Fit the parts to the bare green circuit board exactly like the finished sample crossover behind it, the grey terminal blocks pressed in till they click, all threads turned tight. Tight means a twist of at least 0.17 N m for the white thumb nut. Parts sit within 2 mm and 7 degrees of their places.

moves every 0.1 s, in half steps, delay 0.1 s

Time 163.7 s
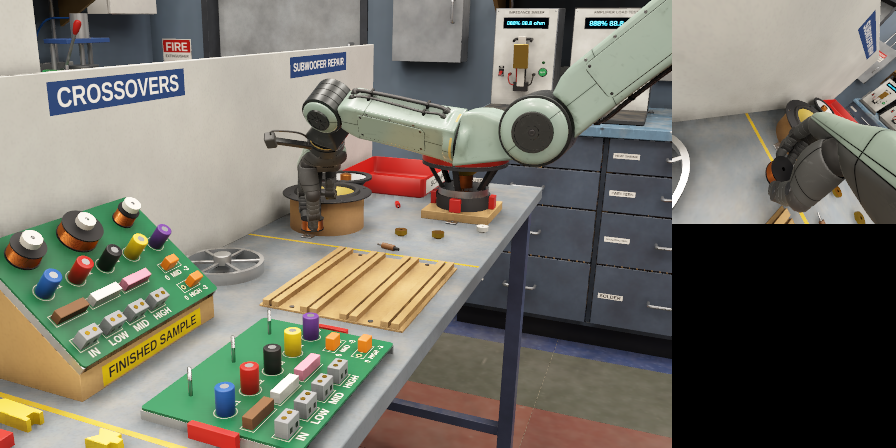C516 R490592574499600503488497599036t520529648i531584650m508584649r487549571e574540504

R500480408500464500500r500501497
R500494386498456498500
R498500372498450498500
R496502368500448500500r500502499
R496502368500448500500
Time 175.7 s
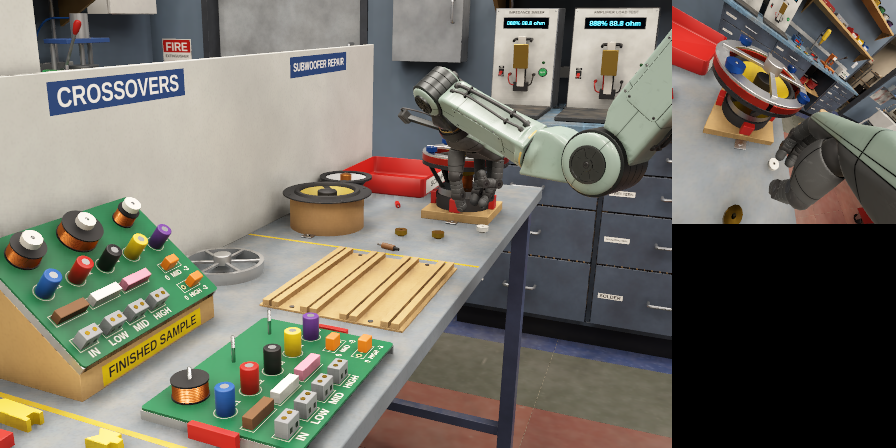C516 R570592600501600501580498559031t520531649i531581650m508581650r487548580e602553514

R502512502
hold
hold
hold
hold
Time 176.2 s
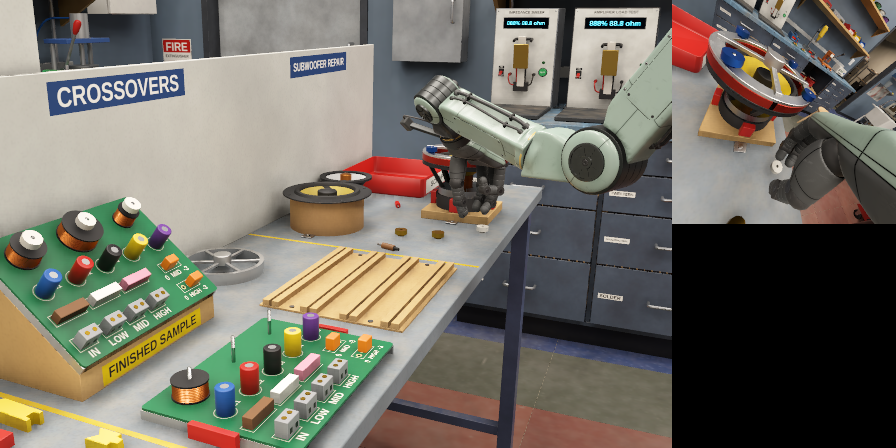C516 R571595601501600502582498558031t520531649i531581650m508581650r487548580e602553514

R508506504
R518516510t500501500m500499500
R528530514
R530536514
R520536510
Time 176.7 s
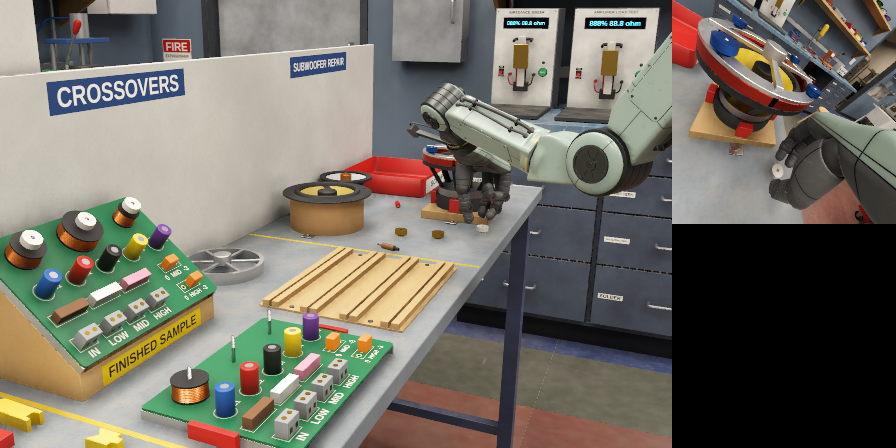C516 R575600604501600501581498558030t520532649i531581650m508580650r487548580e604554514

R508530502
R502516500
hold
hold
Rt500503500i500497500m500497500
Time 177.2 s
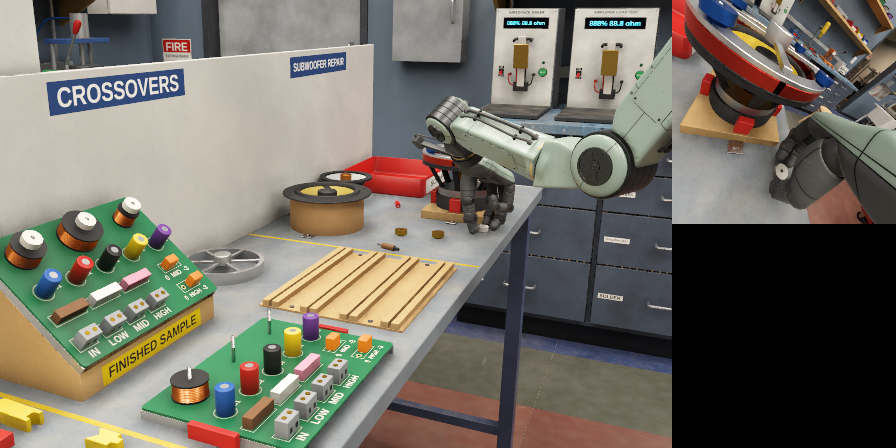C516 R577605604501600501581498558029t520532649i531581650m508580650r487548580e606555514

Rt500505500i500495500m500495500
Rt500505500i500495500m500495500
Rt500505500i500495500m500495500
Rt500505500i500495500m500495500
Rt499500500i500495500m500500499
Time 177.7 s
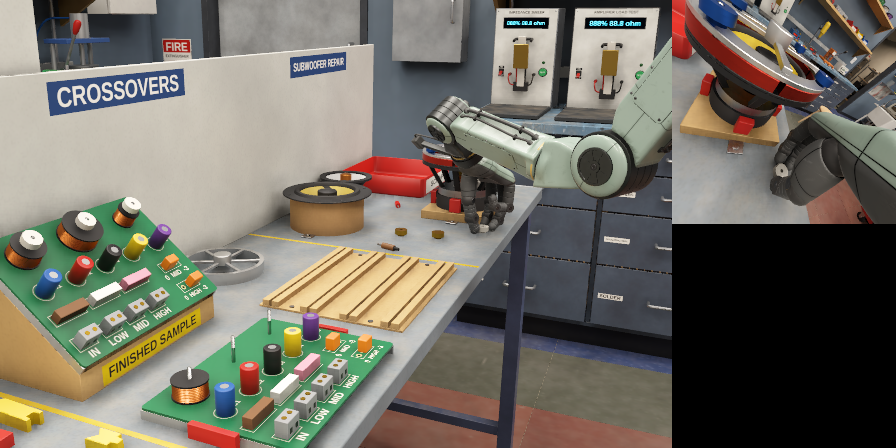C516 R577605604501600502581498558020t520536649i531574650m508575650r487548580e606555514

Ri500494500
Rt500506498i500498499m500496499r500500499
Rt501512497i499497499m500494499r500500497
Rt502513497r500500496
R500496500
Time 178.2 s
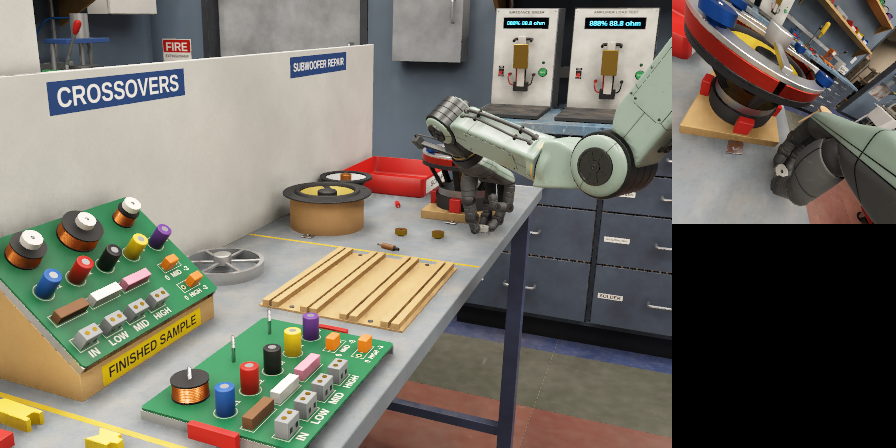C516 R577605604501600502581498558017t519537649i531572650m509574650r487548579e606555514

R500484500t501510497i499496498r500500496
R500466500m499494498
R500448500r500500497
R492440490500494498500r500501497
R482440474500486498500
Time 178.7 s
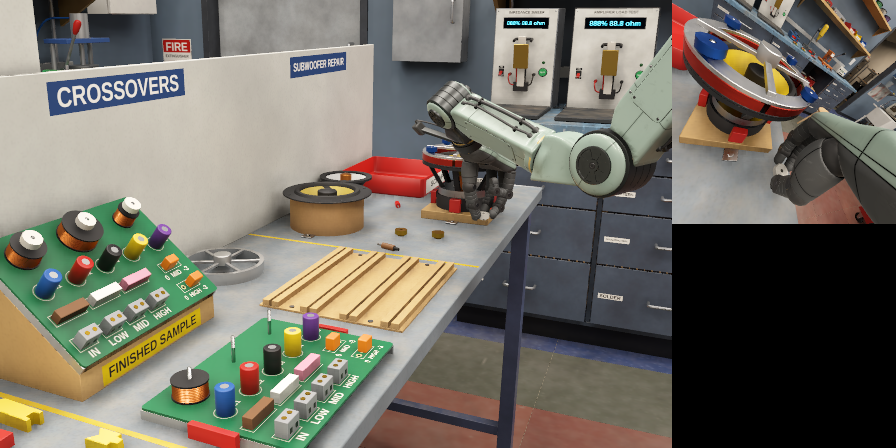C516 R577596604501600502581498558017t520538648i530573650m508574650r487548573e605555514

R466454450498472500500t500511498i499495499r500501497
R448476424498456500500t500512497i499494498m500493497r500501497
R436494406500444500500t500513497
R430500398500440500500r500501498
R430502396500440500500r500502499
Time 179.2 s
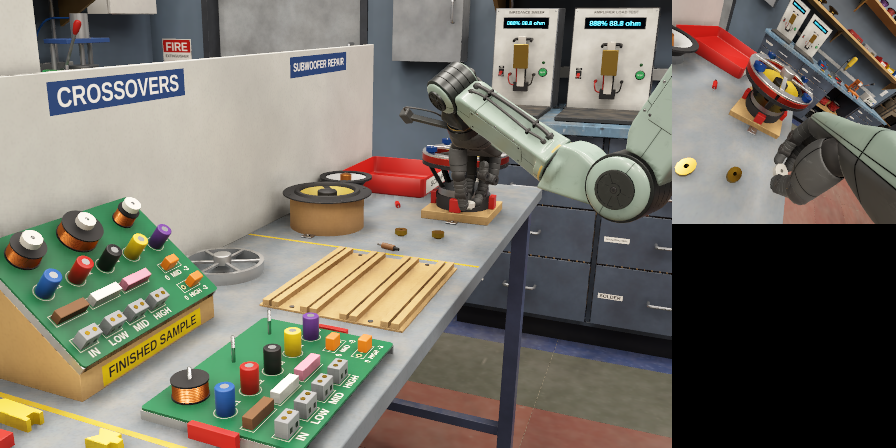C516 R564588586501600502554497584016t520538649i530572650m508573650r487550568e608561502

R430502396498440500500
R430504398498440500500
R428502398498440502500
R428502396498440502500
R430502396498438502500
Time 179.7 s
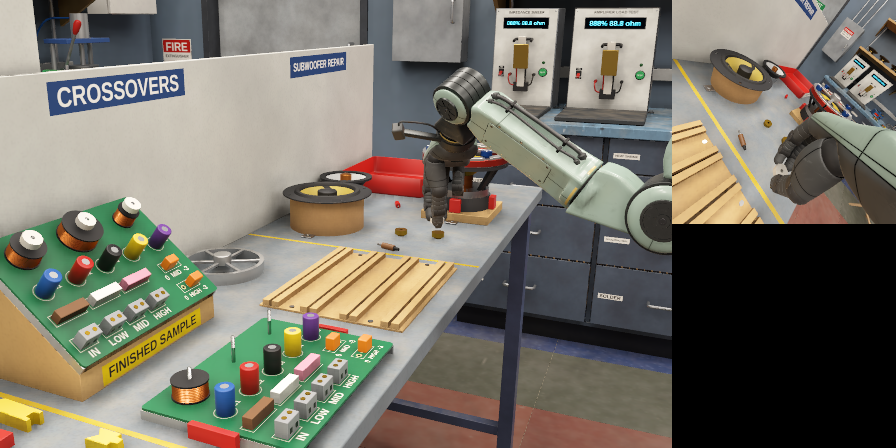C516 R545588557501600503500497600016t520538649i530572650m508573650r487552568e615567486

R430502396498438502500
R428502396498440502500
R428502398498440500500
R428500398498440500500
R428500396498440502500
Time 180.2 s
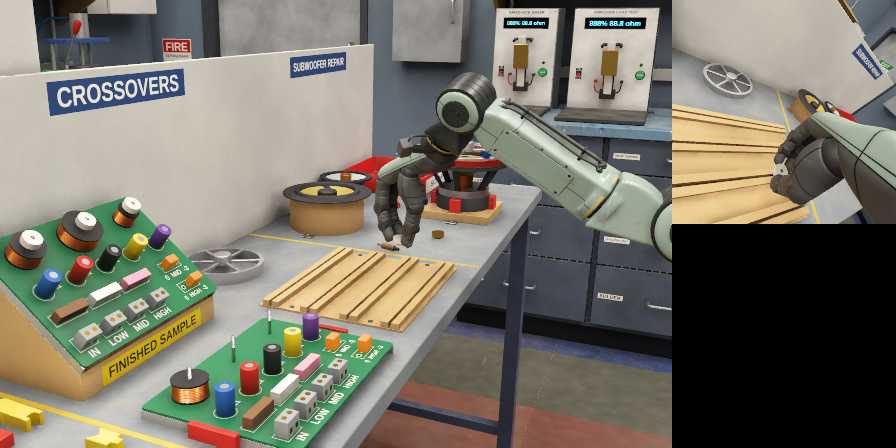C516 R528588532500600503450497587016t520538649i530572650m508573650r487552568e619568478

R428500396496440502500
R428500398496438502500
R428500398498438502500
R428502398498440502500
R428500398498440502500
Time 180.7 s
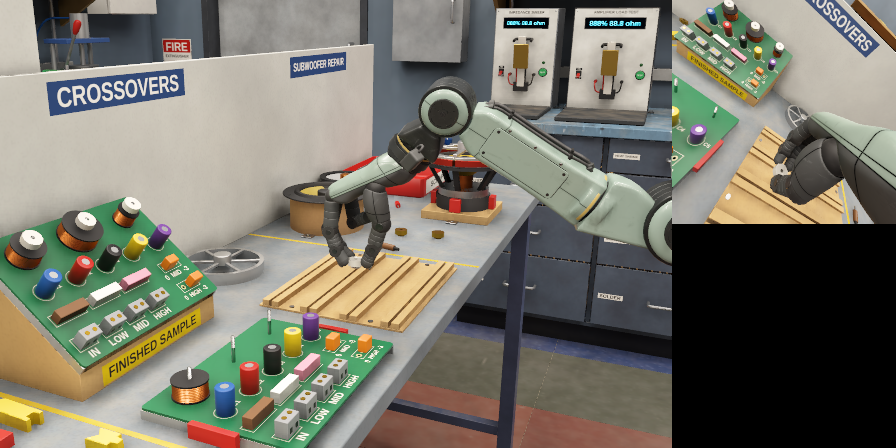C516 R506588500498600502408498540016t520538649i530572650m508573650r487552568e614568476

R428500398496440500500
R428500398496440500500
R428500398498440502500t499513496m500492496
R428500398498440502500
R428500396496438502500
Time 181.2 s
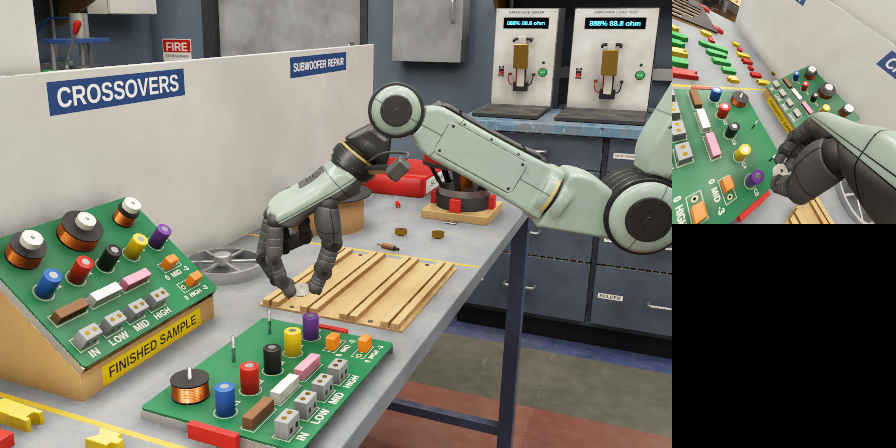C516 R487588472498600501401499484016t520538649i530572650m508573649r487552568e599563475

R428500398496440502500
R432500404498444500500
R440498414498450500500
R446498422498454502500
R454500434498460502500
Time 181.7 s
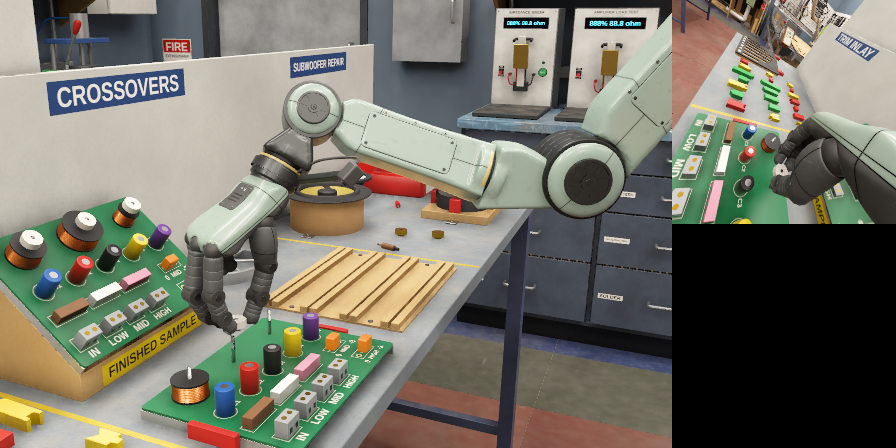C516 R470588447499600500423499437016t520537649i530572650m508573649r487552568e577550471

R462500448496466502500
R468502454496468500500
R474506462498476500500
R480510472
R490510486
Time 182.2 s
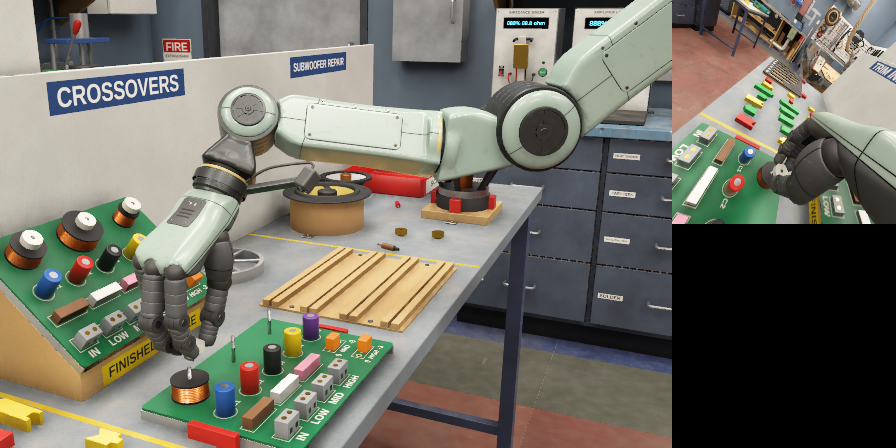C516 R460590433499600498444498417016t520537649i530572649m508573649r487552568e560534467

R496504496
R500500500
hold
Ri500496499
hold
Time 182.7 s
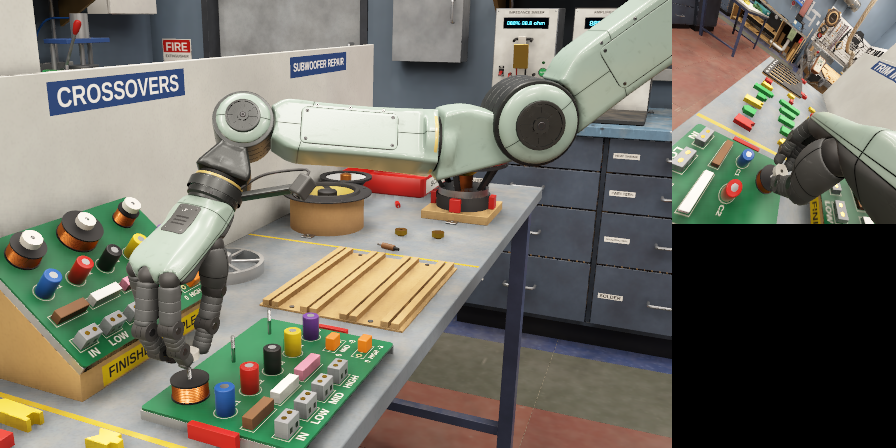C516 R460591432499600498444498418016t520537649i530572650m508573649r487552568e559532466

hold
R500500500
R500504498502500500500
R500508498
R500508498502500498500
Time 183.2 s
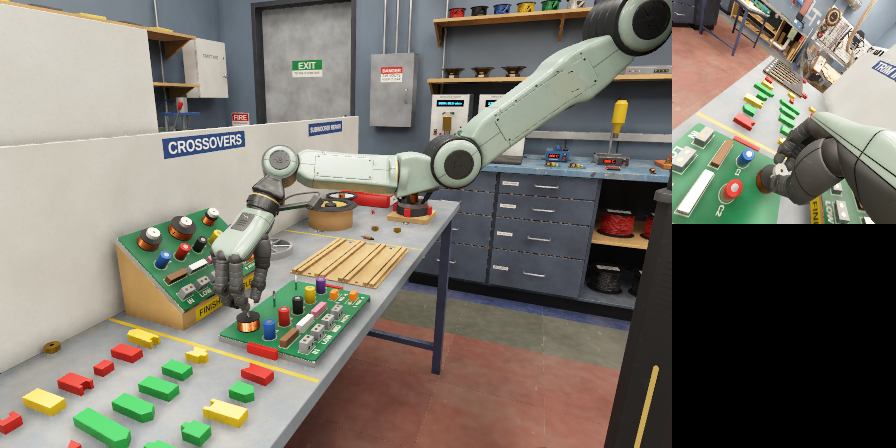C516 R459591432499600499443498418016t520538649i531572650m509573649r487552568e559532466

R502508498
R502510500
R502512502
R500498500
hold
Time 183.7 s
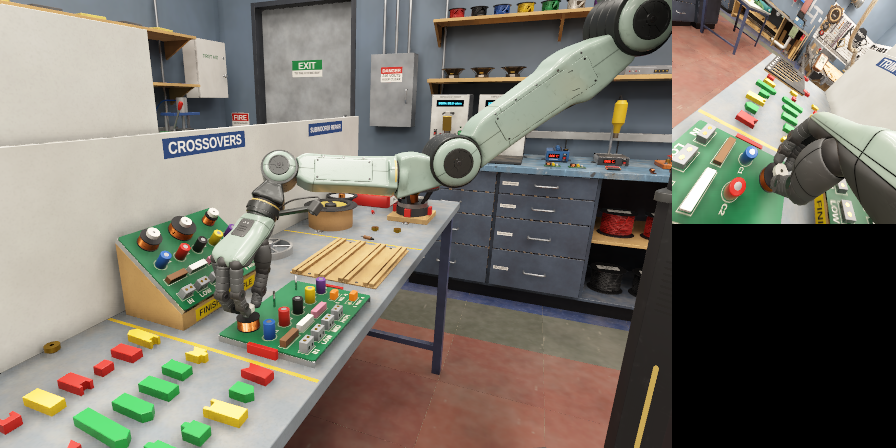C516 R460594432500600500443500417016t520538649i531572650m509573649r487552568e558531466

hold
hold
hold
hold
R500502500
